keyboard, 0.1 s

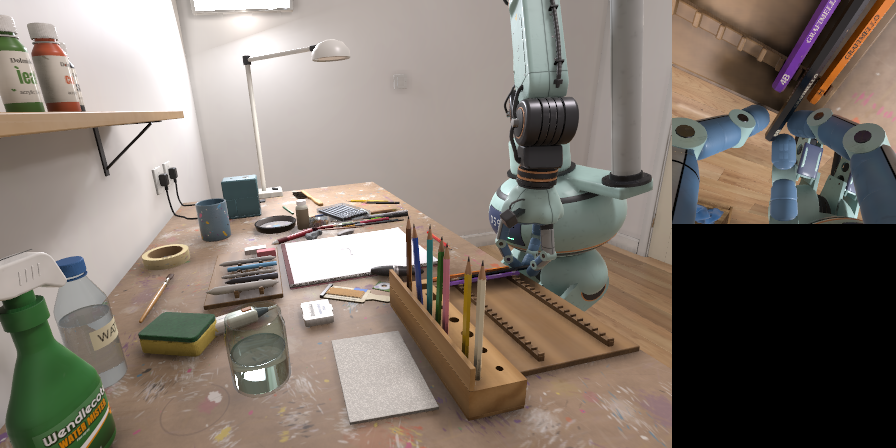R 323 300 630, -1 100 8, -20 -8 98, 13, tips 0 -20 147, 10 6 146, -10 6 147. Base. Camera 328, -2 30 95, 100 7 0

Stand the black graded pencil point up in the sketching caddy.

> a1 s1
